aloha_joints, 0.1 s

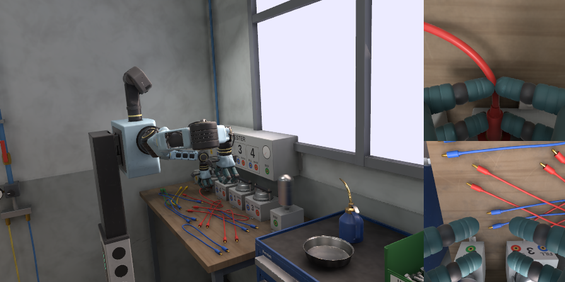R joints 122 73 -125 132 95 -81 -34, 354 -257 242, 0 0 -100, 0 100 0, 23, tips 19 -20 109, 19 20 109, -19 20 109, -19 -20 109. L joints 38 42 -48 71 55 -81 -70, 506 335 23, 0 0 -100, -3 100 0, 0, tips 19 8 108, 19 -8 106, -19 -11 106, -19 12 107. Torso joints 828. Base. Camera -265 -1465 674, 42 89 -17, 90 -43 -7
[0.667, 0.738, -0.838, 1.248, 0.965, -1.407, -1.227, 0.00, 0.019, 0.008, 0.108, 0.019, -0.008, 0.106, -0.019, -0.011, 0.106, -0.019, 0.012, 0.107, 2.132, 1.266, -2.181, 2.300, 1.652, -1.415, -0.594, 0.21, 0.019, -0.020, 0.109, 0.019, 0.020, 0.109, -0.019, 0.020, 0.109, -0.019, -0.020, 0.109, 0.828, 0.000, 0.000, 0.000]

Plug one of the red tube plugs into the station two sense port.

[0.698, 0.705, -0.839, 1.183, 0.968, -1.406, -1.259, 0.00, 0.019, -0.009, 0.091, 0.019, 0.015, 0.082, -0.019, 0.011, 0.083, -0.019, -0.011, 0.083, 2.128, 1.255, -2.181, 2.287, 1.656, -1.410, -0.599, 0.21, 0.019, -0.020, 0.110, 0.019, 0.020, 0.109, -0.019, 0.020, 0.109, -0.019, -0.020, 0.109, 0.827, 0.000, 0.000, 0.000]
